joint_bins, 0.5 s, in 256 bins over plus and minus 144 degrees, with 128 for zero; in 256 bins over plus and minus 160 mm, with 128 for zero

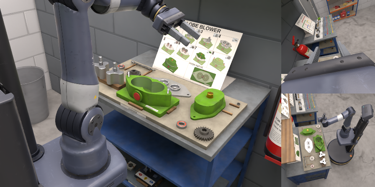R joints -15 9 90 -63 91 -77, 437 -102 383, 15 -89 -44, -99 -15 -3, 60. Torso joints 526. Base. Camera -256 -579 685, 59 61 -53, 72 -70 0

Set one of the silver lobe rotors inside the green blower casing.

115 135 122 130 126 128 138 128 128 128 128
